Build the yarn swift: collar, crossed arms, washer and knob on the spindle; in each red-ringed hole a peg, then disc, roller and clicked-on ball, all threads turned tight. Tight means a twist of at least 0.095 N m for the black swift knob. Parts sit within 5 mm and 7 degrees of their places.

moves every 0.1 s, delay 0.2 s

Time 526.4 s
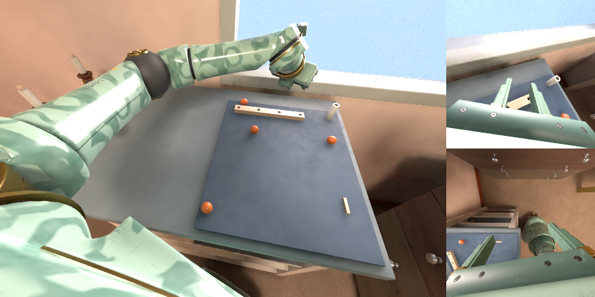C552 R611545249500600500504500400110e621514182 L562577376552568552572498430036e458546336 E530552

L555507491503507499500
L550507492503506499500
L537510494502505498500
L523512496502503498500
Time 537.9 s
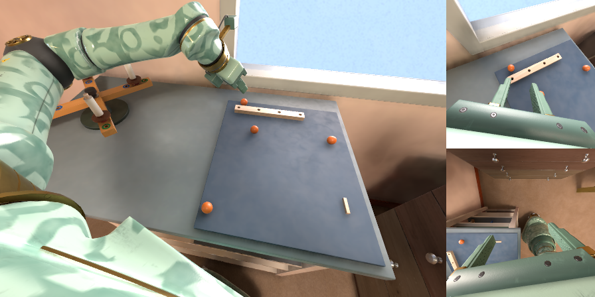C552 R611545249500600500504500400110e621514182 L513574366546578542563504423040e413539332 E530552

L553514482498508502500
L554514481498508502500
L553514481498508502500
L553514481498508502500
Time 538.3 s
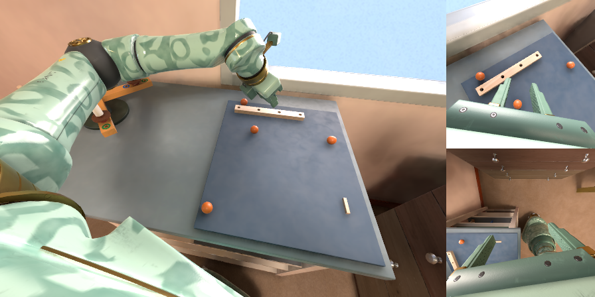C552 R611545250500600500504500400110e621514182 L535580358548581534553504415040e433542338 E530552

L553514482498508502500
L553514482498508502500
L552514482498508502500
L551514482498508502500
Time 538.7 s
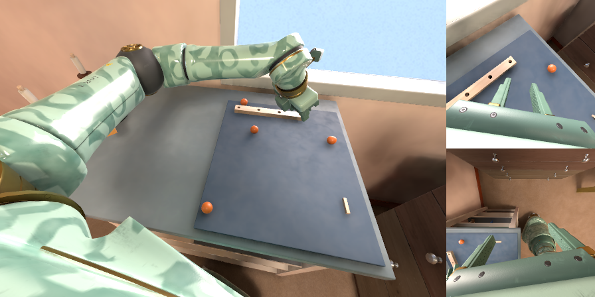C552 R611545250500600500504500400110e621514182 L558586350548584526543503410040e455544337 E530552

L548512484498507501500
L540510487499506501500
L531507490499505500500
L517504495
